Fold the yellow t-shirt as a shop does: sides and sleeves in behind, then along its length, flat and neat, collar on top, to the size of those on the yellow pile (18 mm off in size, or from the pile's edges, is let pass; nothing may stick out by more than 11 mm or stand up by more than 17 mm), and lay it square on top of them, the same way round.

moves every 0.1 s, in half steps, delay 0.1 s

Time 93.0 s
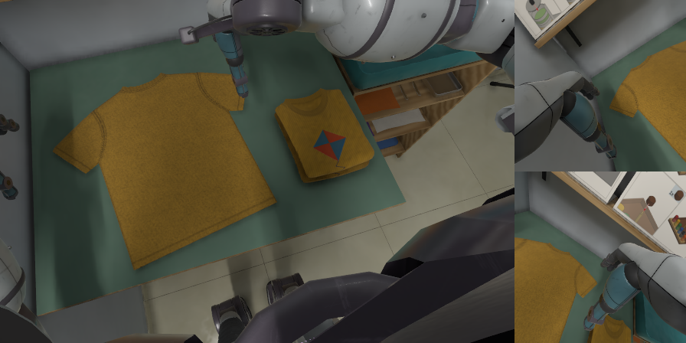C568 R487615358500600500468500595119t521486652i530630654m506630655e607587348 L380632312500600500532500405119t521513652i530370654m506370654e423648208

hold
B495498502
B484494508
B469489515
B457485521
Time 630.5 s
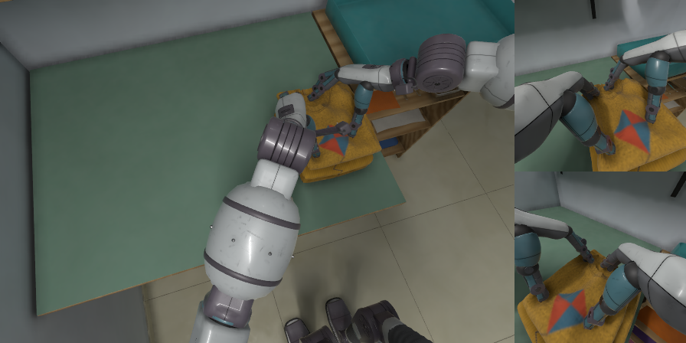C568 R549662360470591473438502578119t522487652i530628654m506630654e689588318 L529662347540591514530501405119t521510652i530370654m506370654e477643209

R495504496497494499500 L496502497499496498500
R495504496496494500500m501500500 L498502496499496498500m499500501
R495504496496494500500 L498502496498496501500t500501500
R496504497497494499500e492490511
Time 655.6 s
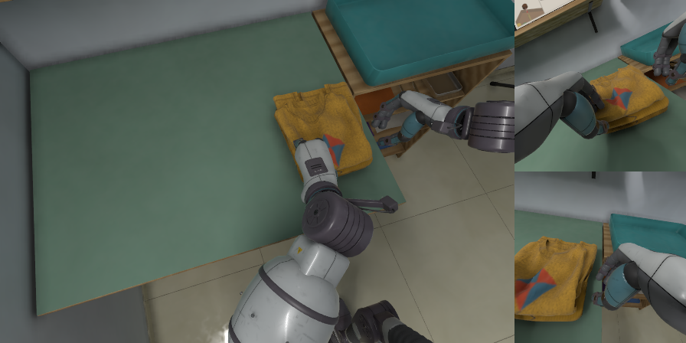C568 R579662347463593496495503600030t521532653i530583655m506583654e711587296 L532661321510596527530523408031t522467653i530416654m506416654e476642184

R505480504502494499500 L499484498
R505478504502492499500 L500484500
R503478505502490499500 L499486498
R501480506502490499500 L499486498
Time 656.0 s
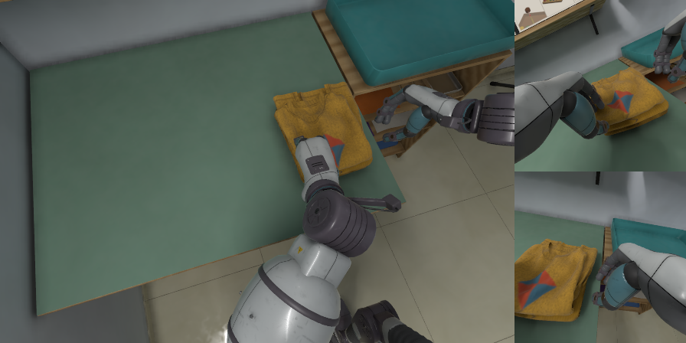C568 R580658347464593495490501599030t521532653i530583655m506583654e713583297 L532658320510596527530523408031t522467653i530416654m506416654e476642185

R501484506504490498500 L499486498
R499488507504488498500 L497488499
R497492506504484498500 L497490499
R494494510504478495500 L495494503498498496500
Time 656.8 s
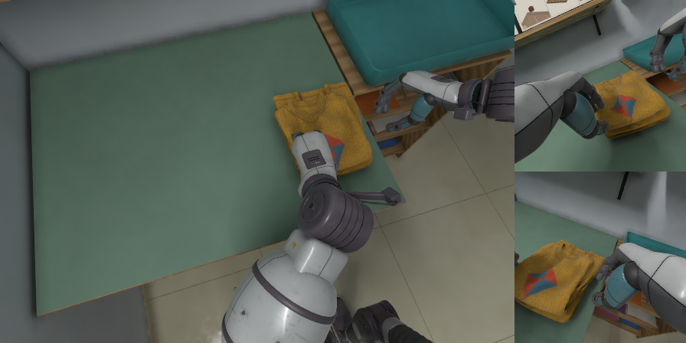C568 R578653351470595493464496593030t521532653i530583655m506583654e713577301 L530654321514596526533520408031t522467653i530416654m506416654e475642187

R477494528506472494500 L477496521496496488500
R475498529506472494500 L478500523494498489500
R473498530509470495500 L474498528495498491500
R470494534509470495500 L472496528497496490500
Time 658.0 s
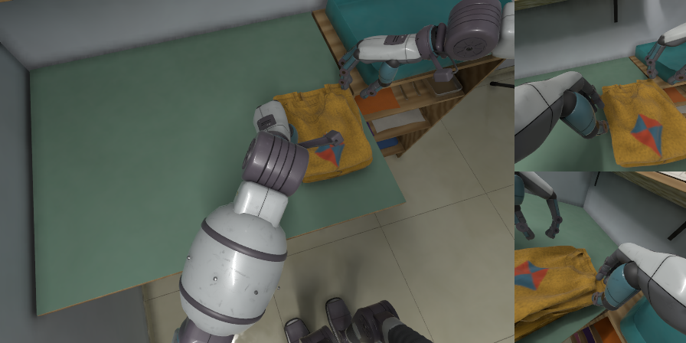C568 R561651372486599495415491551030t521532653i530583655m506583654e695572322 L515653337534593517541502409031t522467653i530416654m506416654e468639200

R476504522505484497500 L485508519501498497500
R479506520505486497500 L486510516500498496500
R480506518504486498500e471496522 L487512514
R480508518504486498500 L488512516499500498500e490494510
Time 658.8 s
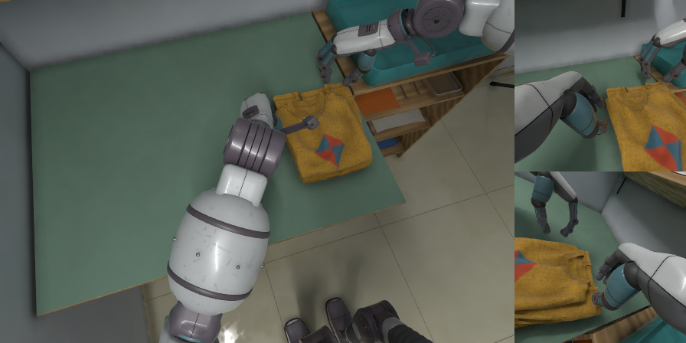C568 R552654380492600499404492528030t521532653i530583655m506583654e681572332 L509657344537591516543499410031t522467653i530416654m506416654e466638204

R483508511504492498500 L492510511
R488508511502492499500 L493510508499500498500
R490508507502494499500 L495508507
R494504506 L496504505
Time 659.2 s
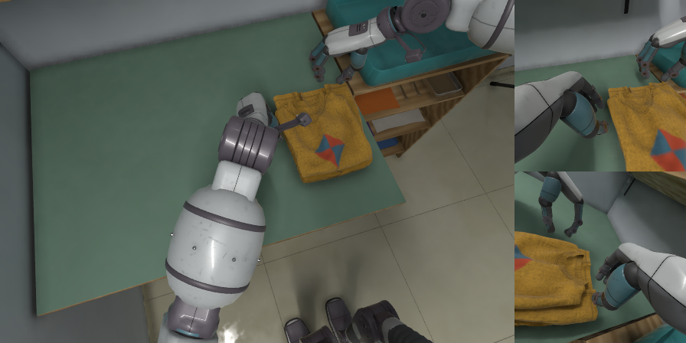C568 R548656383494600500402494521030t521532653i530583655m506583654e676574334 L508659346539591516543497410031t522467653i530416654m506416654e467638206

hold
hold
hold
R504500498502498499500t500502500i500498500m500499500
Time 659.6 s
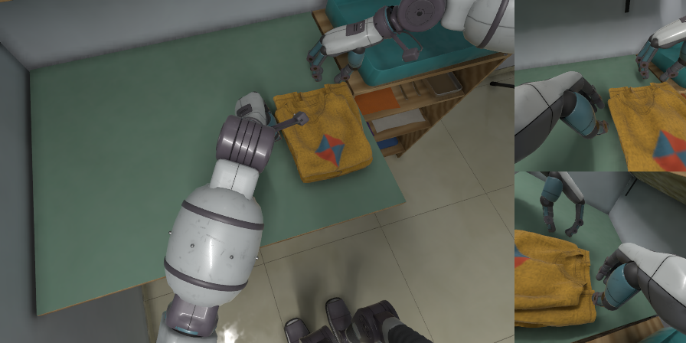C568 R548656384494600500402494521030t521532653i530583655m506583654e675574335 L507660347539591516543497410031t522467653i530416654m506416654e466638206

R506502499502496499500t500505500i500495500m500496500
R508502498502496499500
R510504497504494500500t500501500i500499500m501500500
R510504497506494499500t500505499i500497499m500499500
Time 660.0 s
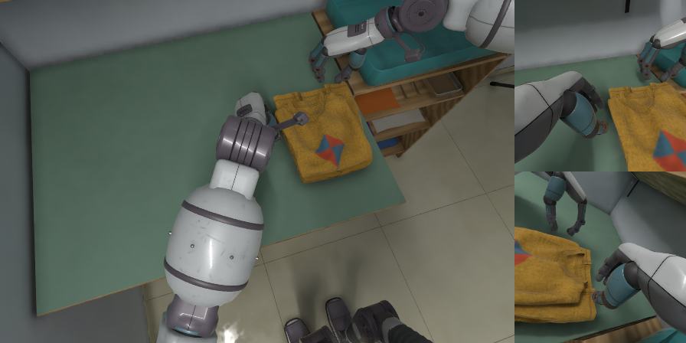C568 R549656383495600502402494518022t521537653i530579655m506580654e677574334 L507660347539591516543497410031t522467653i530416654m506416654e466638206

R510506497504494498500t500501500i500499500
R507508496504494498500t500502500m500499500
R505512497505494497500t500506498i500496499m500498499
R505512497506494499500t500499500i500501500m500499500
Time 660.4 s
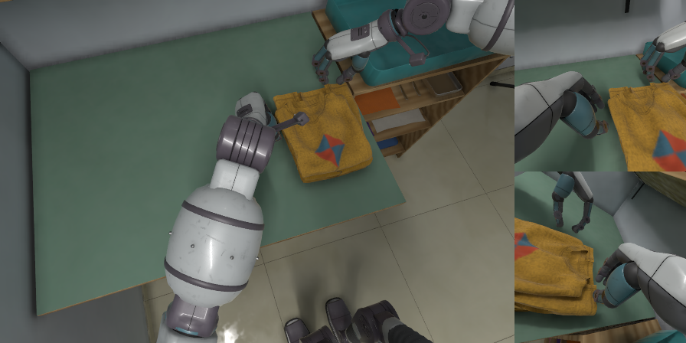C568 R551658383496600505401495513019t522539653i530578654m506580654e677574333 L507660347539591516543497410031t522467653i530416654m506416654e466638206

R503512496504494500500i500501500
R503514496
R501516497
R501516497
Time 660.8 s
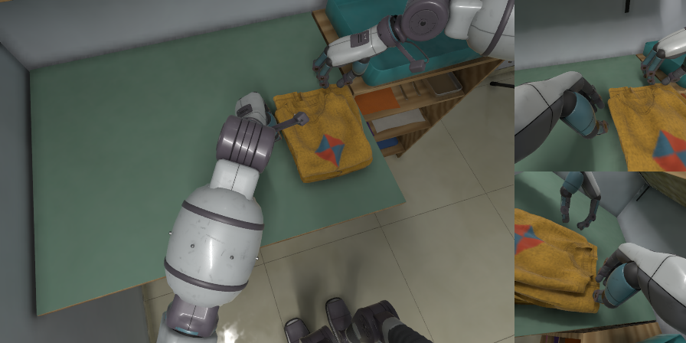C568 R552661382496600508401495510020t521538653i530578654m506579654e678575333 L507660347539591516543497410031t522467653i530416654m506416654e466638206

R499514498
hold
Rt500504500i500498500m500499500
Rt501506499i500497500
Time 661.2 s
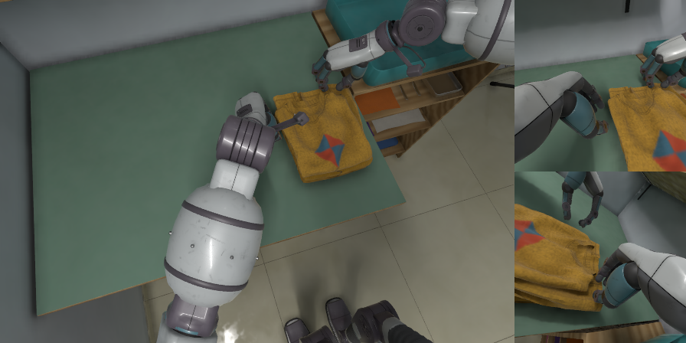C568 R552663382496600508401495510020t521538653i530578654m506579654e677576333 L507660347539591516543497410031t522467653i530416654m506416654e466638206

Ri500497499m500498499
Rt500503499
Rt499500500m500499500
Rt500499501i500501501
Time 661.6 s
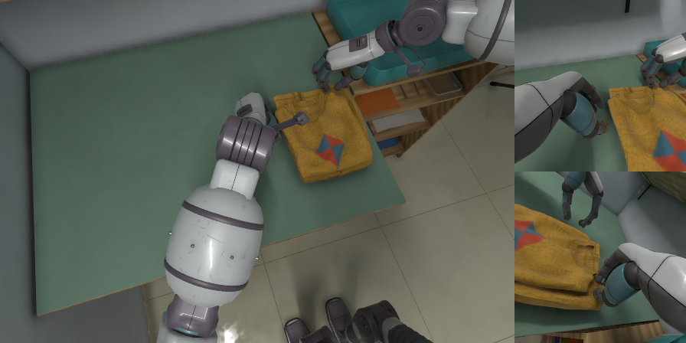C568 R552663382496600508401495510014t522542653i530576654m506577654e677576333 L507660347539591516543497410031t522467653i530416654m506416654e466638206

Rt500498501
R502502499i500501501
hold
R500502500501500502500
R500504500500500504500
hold
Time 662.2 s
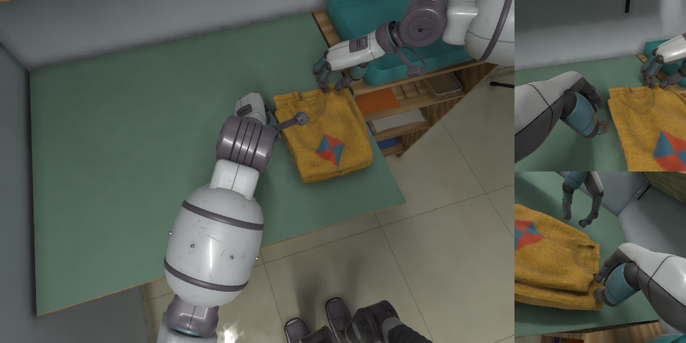C568 R552663382494600508401494510014t521542653i530576655m506577654e678576332 L507660347539591516543497410031t522467653i530416654m506416654e466638206

Rt500499500
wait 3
Rt501500500i500499499m500499500
R498502501t501508498i500494498m500496499
Rt502517495i500489496m500494498
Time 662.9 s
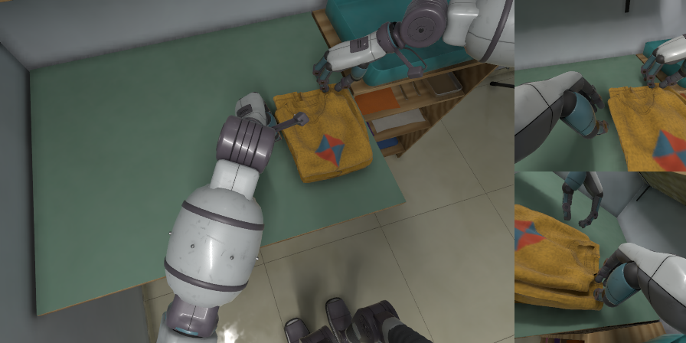C568 R552663382494600508401493510011t521543652i530574654m506575654e678576332 L507660347539591516543497410031t522467653i530416654m506416654e466638206

R496502500t503523492i500486495m500493497
Rm500494498
Ri499489497
R498500501i499489496
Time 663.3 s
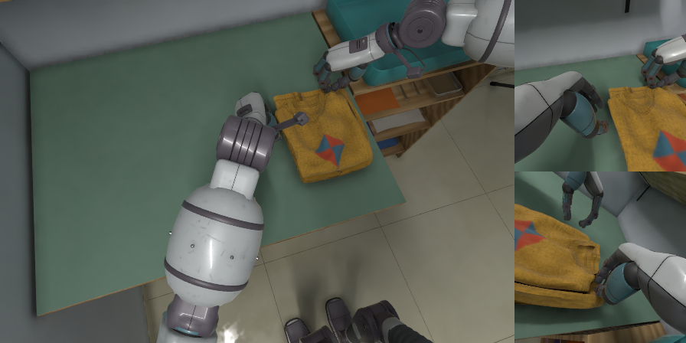C568 R551664382494600508401493510000t522551650i530570653m506570652e678577332 L507660347539591516543497410031t522467653i530416654m506416654e466638206

R496500500t502516494i499488496m501496499
Rt502517494i500488496m501496499
hold
Rt502518493i500487495m500495498
Ri500486495
hold
Rt502519493i499486495
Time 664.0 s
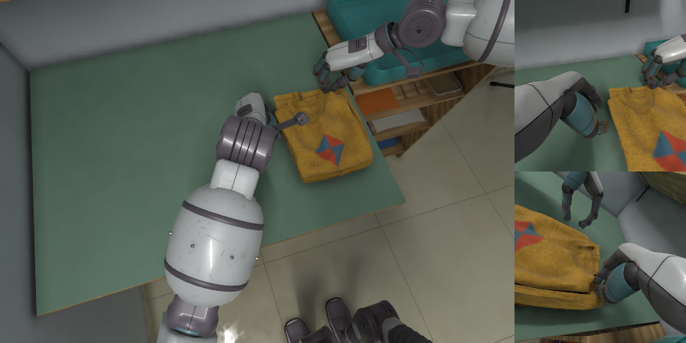C568 R551663382494599508401493510000t523550651i531569654m506569652e677577332 L507660347539591516543497410031t522467653i530416654m506416654e466638206

Rm500495499
R498500501
R496498502t502520492i499485494m501494498
R496496502
R495496503
R494498501i500484494m500495498
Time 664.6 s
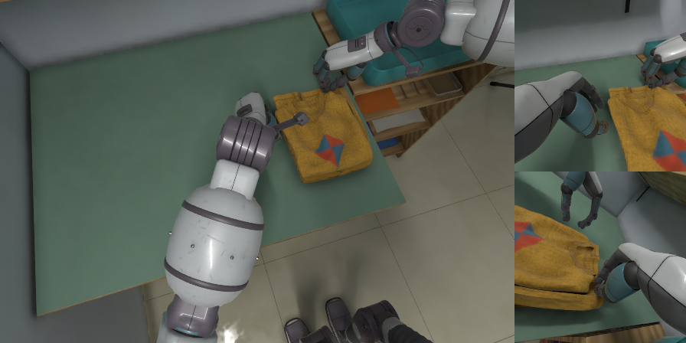C568 R550663382494599508401493510000t523551652i529570654m506568653e677577333 L507660347539591516543497410031t522467653i530416654m506416654e466638206

R494498501
R494500501
R492500502m500495498e494494506
R491500500
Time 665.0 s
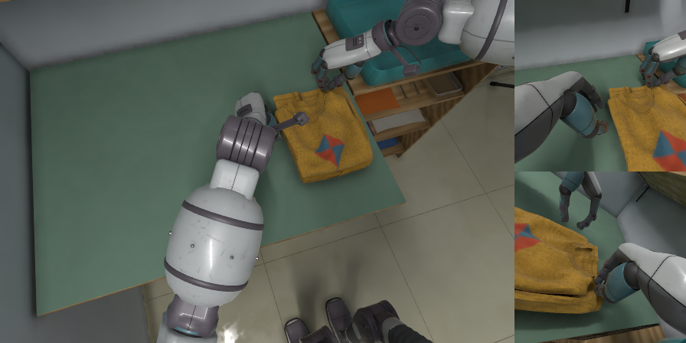C568 R549663382494599508401493510000t523551652i529569654m506567653e675576334 L507660347539591516543497410031t522467653i530416654m506416654e466638206

R490498498
R490500498t502520492i500484494
R490500498
R490500498t502520492
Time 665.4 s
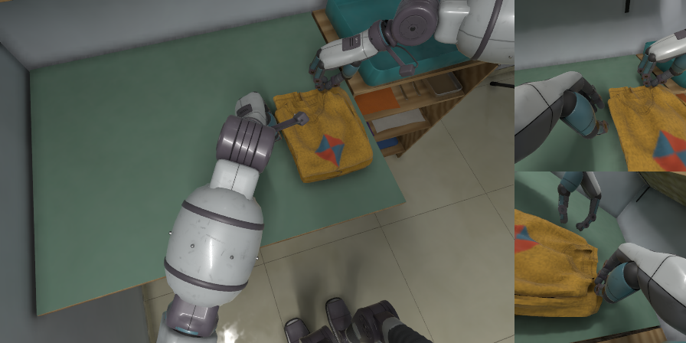C568 R547662382494599508401493510000t523551652i529570654m506563651e674576334 L507660347539591516543497410031t522467653i530416654m506416654e466638206

R493500499t502520492
R496500500m500498500
Rt502520492
Ri499482493
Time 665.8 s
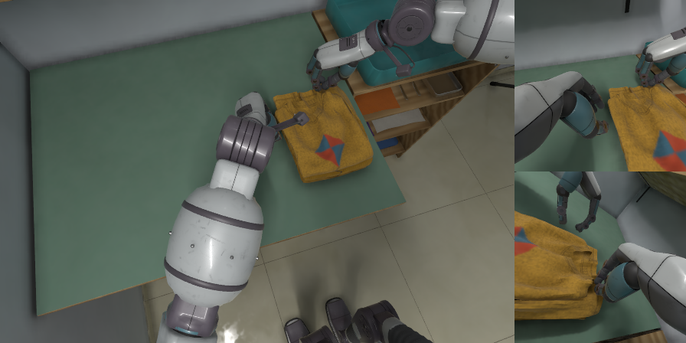C568 R545662382494599508401493510000t522552651i530570655m506562651e673577335 L507660347539591516543497410031t522467653i530416654m506416654e466638206

hold
Rt502520491
Rm500499499
hold
R499502498
R498504496
R497504495
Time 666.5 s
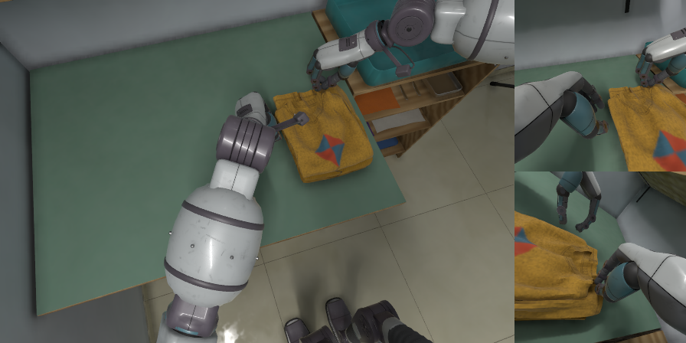C568 R545663382494599508401493510000t522553651i529570655m506561651e673577335 L507660347539591516543497410031t522467653i530416654m506416654e466638206

R498504496
R499502498t503520492
hold
hold
R497500499
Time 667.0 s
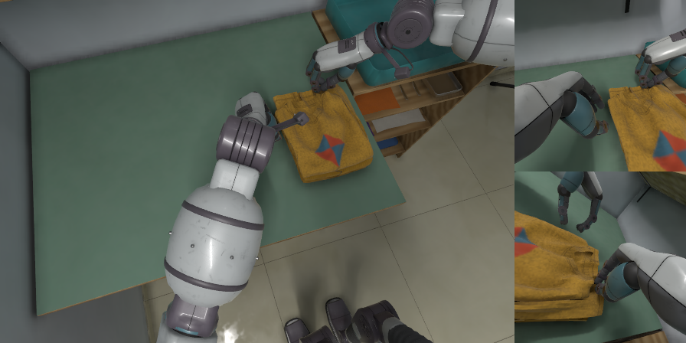C568 R545663381494599508401493510000t521553651i529570655m506561651e673577334 L507660347539591516543497410031t522467653i530416654m506416654e466638206

R496500500t502515494i500485494m500502501
R494500501t501501499i500496498m500509503
R494500501t500487502i501506500m500513503
R493500499t500483502i500509500
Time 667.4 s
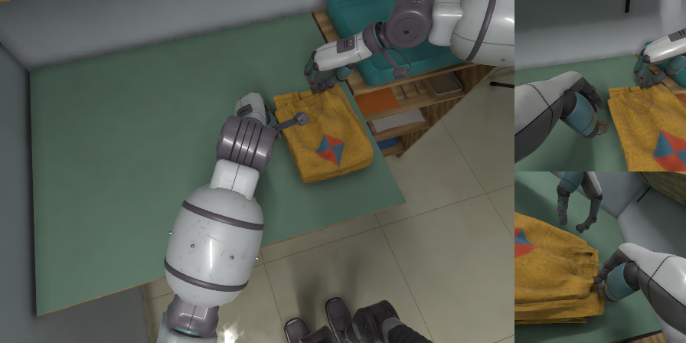C568 R544663381494599508401493510000t521552651i530571655m506566652e672577335 L507660347539591516543497410031t522467653i530416654m506416654e466638206

R493500499t500483502i500510500m500513502
R494502501t500487501i500505500m500507501
R496502500t500491500i500501500
R497502499
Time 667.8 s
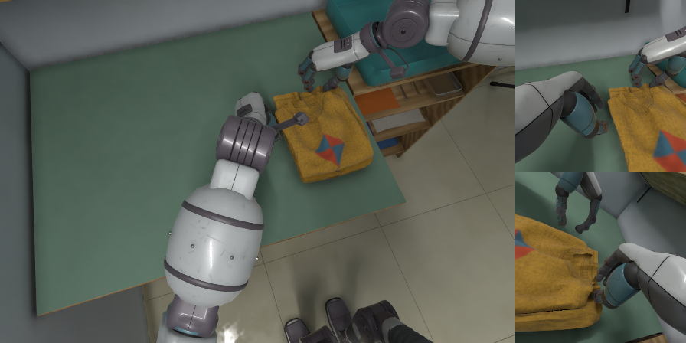C568 R542663381494599508401493510024t521535653i530580654m506579655e671578335 L507660347539591516543497410031t522467653i530416654m506416654e466638206

Rt500496500
Rt500499500
Rt501505499i500497499m500498499
Rt501511498i500494498m500497498
Rt502516497i500491497m500495498
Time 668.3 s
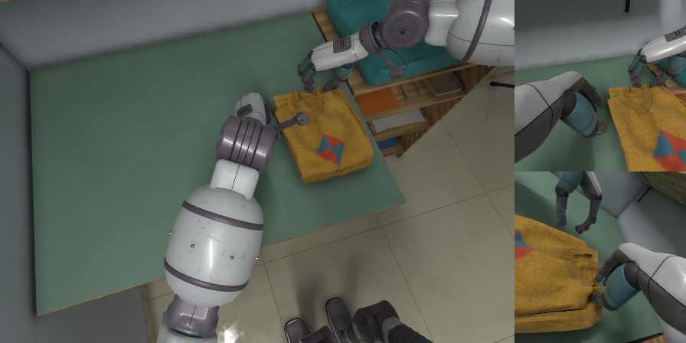C568 R542663381494600508401493510020t521537652i530577654m506578654e671578335 L507660347539591516543497410031t522467653i530416654m506416654e466638206

hold
R498498501t501506499i500497500m500498500
R499490503t500500501i500500501
R499484503t499497501i500502501m500500501
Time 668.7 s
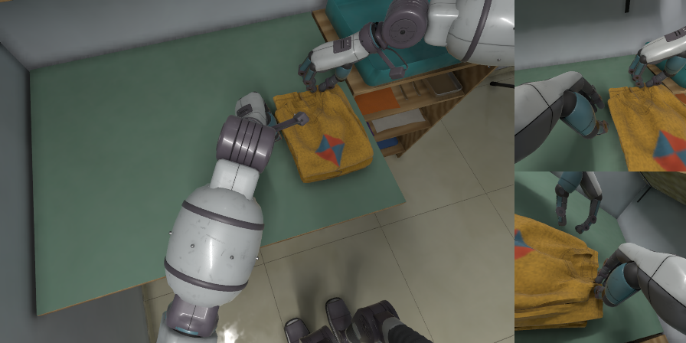C568 R542663381494599508401493510005t523547650i530571652m506574653e671578335 L507660347539591516543497410031t522467653i530416654m506416654e466638206

R499482503t499496501i500502501
R499482503t499492503i500506502m500503502
R499482503t499492502i500507501m500505501
R498486501i500505501
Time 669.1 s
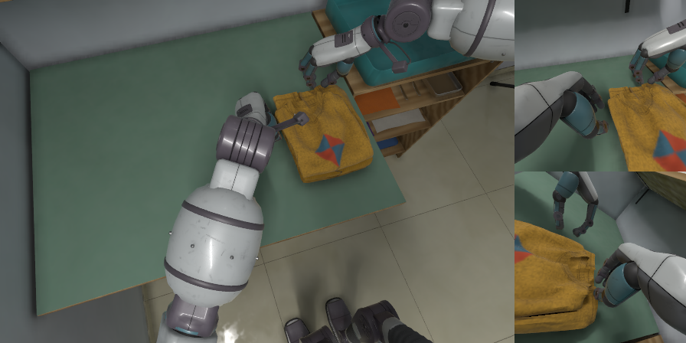C568 R542659382494599508401493510014t522541653i530575654m506576654e671576336 L507660347539591516543497410031t522467653i530416654m506416654e466638206

Rt500497500m500502500
R500500500
hold
R502496499t500497500i500503500m500503500
R504492498500498504500t500493500i500506500m500506500
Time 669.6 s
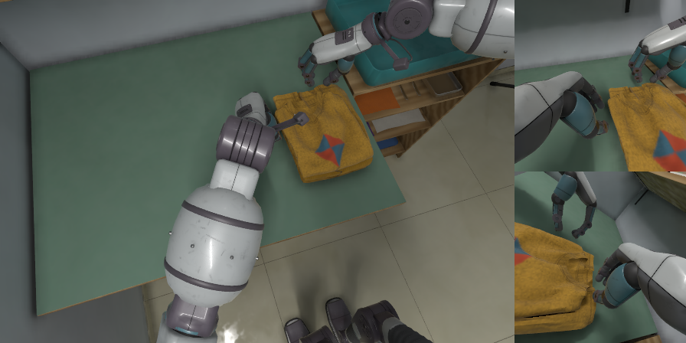C568 R542658382494599508401493510021t521537653i530579655m506579654e671576336 L507660347539591516543497410031t522467653i530416654m506416654e466638206

R505488497498494508500t500490500i500509500m500509500
R509488495496492509500t500489500i500511500m500511500
R511486494497492511500t500489500i500511500m500511500
R513486491498492513500i500508500m500508500
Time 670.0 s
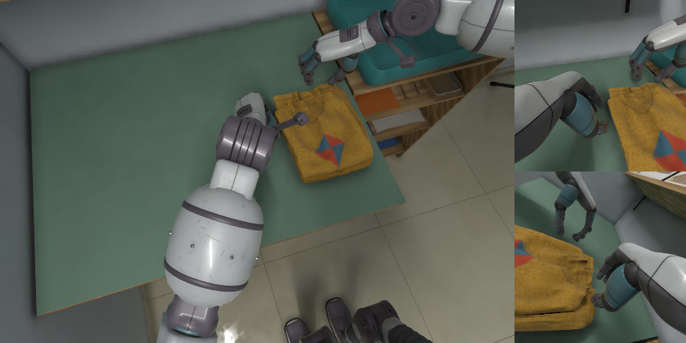C568 R543655381489599506401489506040t521527653i530588655m506588654e674576334 L507660347539591516543497410031t522467653i530416654m506416654e466638206

R514488488496492514500
R515492490496490514500
R517494489497490515500
R519496485497490515500
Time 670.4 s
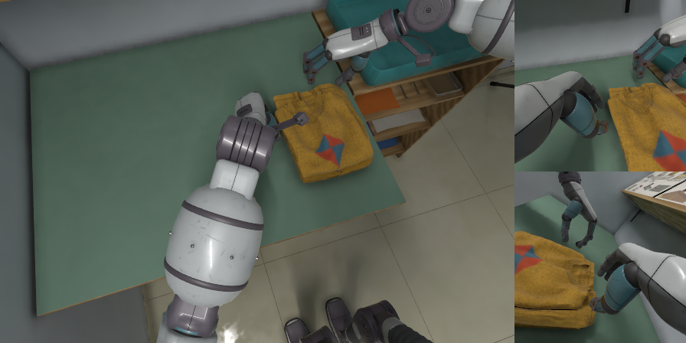C568 R545652379479598503402479500055t521520653i530596655m506596655e679578331 L507660347539591516543497410031t522467653i530416654m506416654e466638206

R521496484495490516500
R520496482495490516500e520518478
R520498482496490514500
R520498482496490514500
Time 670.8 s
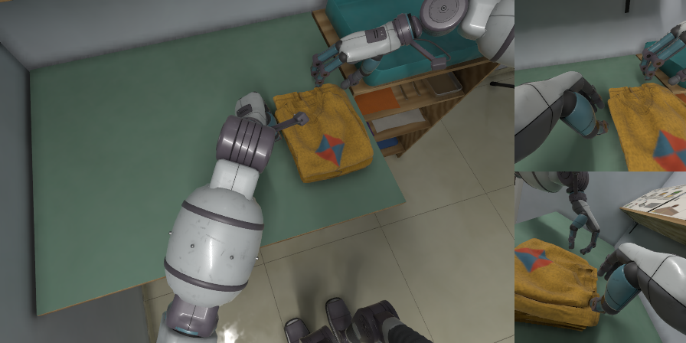C568 R549651375467594499406467493055t521520653i530596655m506596655e684582325 L507660347539591516543497410031t522467653i530416654m506416654e466638206

R520502482495490512500
R518502483497492511500
R515500485498494510500
R514500488498494508500
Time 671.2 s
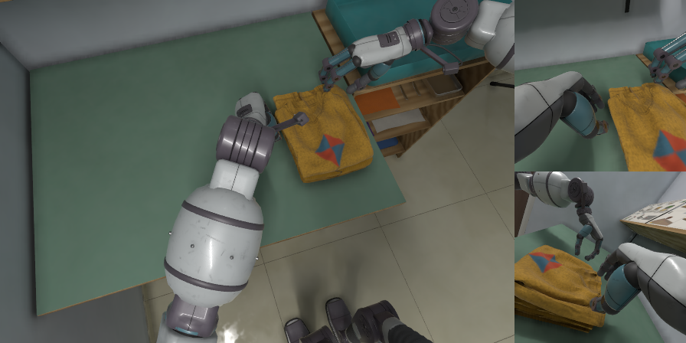C568 R553651371458591494410458487055t521520653i530596655m506596655e689587319 L507660347539591516543497410031t522467653i530416654m506416654e466638206

R510500493498496505500
hold
R499500498498500501500
R500498500
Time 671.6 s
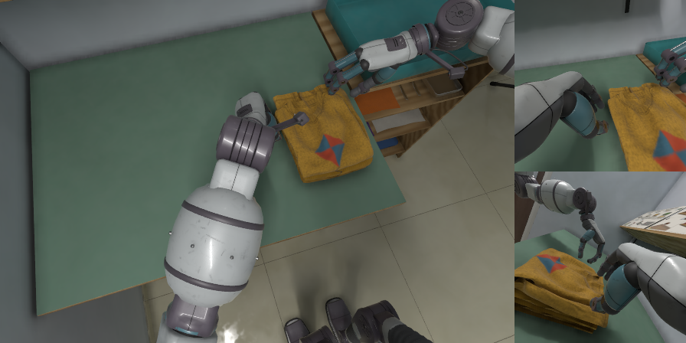C568 R555651369455589493412455485055t521520653i530596655m506596655e689589318 L507660347539591516543497410031t522467653i530416654m506416654e466638206

hold
R500500500499502498500t500497500i500503500m500502500 Lt500504500i500496500m500496500
R501498497497508499500t500493500i500506500m500506500 L502496499501502502500t500508500i500493500m500493500
R502494495495512498500t500490500i500509500m500509500 L504494498501504502500t500510500i500490500m500490500
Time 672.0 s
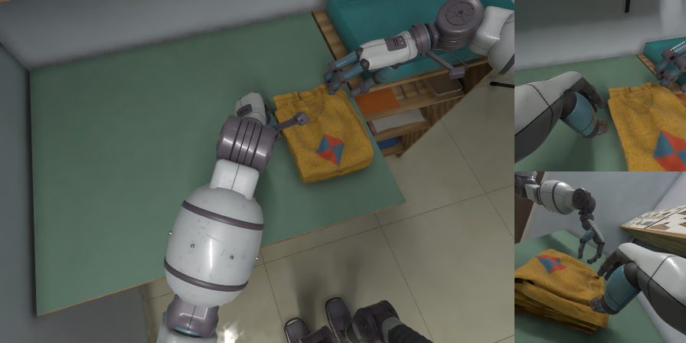C568 R555650369455589492412455487058t521519653i530598655m506598655e690588318 L507660347539591516543497410035t522469653i530414654m506414654e466638206

R503494494494514497500t500489500i500510500m500511500 L504494498501504502500t500511500i500489500m500489500
R502492495494514497500t500489500i500511500m500511500 L504494498501504502500t500511500i500489500m500489500
R501494493494516497500t501489500i500511500m500511500 L505492497501506502500t500512500i500489500m500489500
R502494495494518497500t501489500i500511500m500511500e518478500 L505492497503506501500t500512500i500489500m500489500
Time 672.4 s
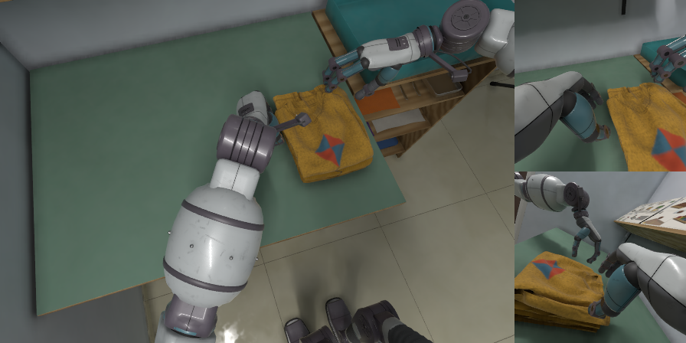C568 R555649368456590492410456497081t521507653i530609655m506609655e693586317 L508659346538591516541499409058t521481653i530402654m506402654e465637206

R502494492492518498500t500489500i500511500m500511500 L505492497503506501500t500512500i500489500m500489500
R502494490492518498500t500491500i500510500m500511500 L507492496501508502500t500511500i500489500m500489500
R502494492492518498500t500490499m500511500 L508490498502508504500t500511500i500489500m500489500
R501496493492520498500i500506499 L508492498502508504500t500511500i500490500m500489500
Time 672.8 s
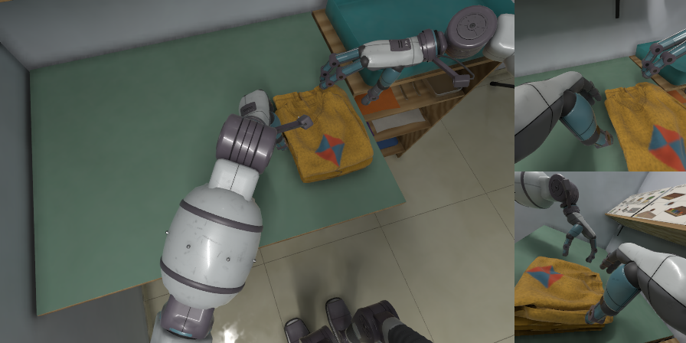C568 R556648366458590493410458512110t521493653i530624655m506623655e696581317 L509657346538591515536500407087t521496653i530388655m506388654e464636206

R501498493493520495500t500496499e510460510 L509494495502508504500t500510500i500494501m500489500
R502496490493520495500 L509492495504508503500t500510499i500494501m500489500
R502494490491520496500 L512494496504508503500t500507498i500496500m500492500
R503500489491520496500 L512496496501508502500i500493499
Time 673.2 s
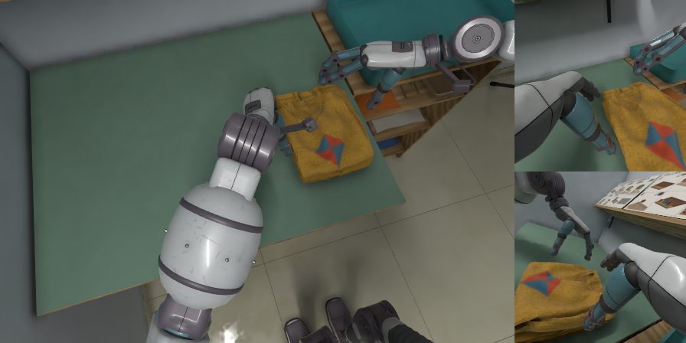C568 R556647364459591494412463530119t521486652i530628654m506630655e699571319 L511655345536592515529504404116t521511653i530376655m506372655e462635206

R502496490492520498500e507476505 L510494497501508502500
R501498488491520496500e510508490 L510494497502506504500
R501502488491522496500e511530478 L514498497501506502500
R502498490491522496500e511538474 L514496497503504501500
